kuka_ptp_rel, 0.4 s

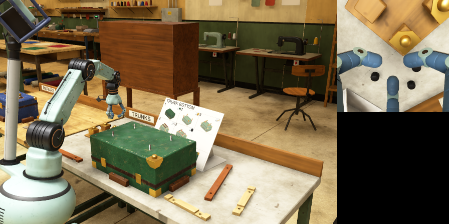R joints -24 36 67 -5 67 13, 538 242 124, -1 -1 -100, 97 22 -1, 33, tips 0 -24 133, 21 12 133, -21 12 132. Torso joints 160. Base. Camera -691 -1265 774, 72 63 -31, 66 -75 -1

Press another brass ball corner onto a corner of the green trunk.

PTP_REL {A1 -1.25, A2 3.27, A3 -4.61, A4 -0.47, A5 1.45, A6 -0.27}
GRIP(33.5)
